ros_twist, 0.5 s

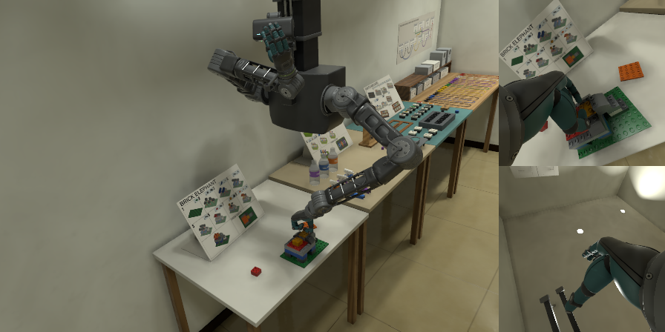R 396 159 1700, 11 -41 91, 63 73 25, 96, tips 15 -12 123, 21 106 124, 4 106 125, -13 107 122. L 291 185 864, 0 0 -100, -3 100 0, 7, tips 17 -30 105, 19 -61 106, 6 -43 73, -10 -40 65. Base. Camera 1350 999 1862, -62 -64 -44, -68 73 -11

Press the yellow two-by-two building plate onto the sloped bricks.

right_twist: {linear: {x: 0.000, y: 0.000, z: 0.000}, angular: {x: 0.00, y: 0.00, z: 0.00}}
right_gripper: {position: 0.096}
right_thumb: {thumb_x: 0.000, thumb_y: 0.000, thumb_z: 0.000}
right_index: {index_x: 0.000, index_y: 0.000, index_z: 0.000}
right_middle: {middle_x: 0.000, middle_y: 0.000, middle_z: 0.000}
right_ring: {ring_x: 0.000, ring_y: 0.000, ring_z: 0.000}
left_twist: {linear: {x: -0.001, y: -0.001, z: -0.011}, angular: {x: 0.00, y: 0.00, z: 0.00}}
left_gripper: {position: 0.000}
left_thumb: {thumb_x: 0.001, thumb_y: -0.011, thumb_z: -0.001}
left_index: {index_x: 0.002, index_y: 0.009, index_z: 0.000}
left_middle: {middle_x: 0.000, middle_y: 0.000, middle_z: 0.000}
left_ring: {ring_x: 0.000, ring_y: 0.000, ring_z: -0.001}
cmd_vel: {linear: {x: 0.000, y: 0.000}, angular: {z: 0.000}}
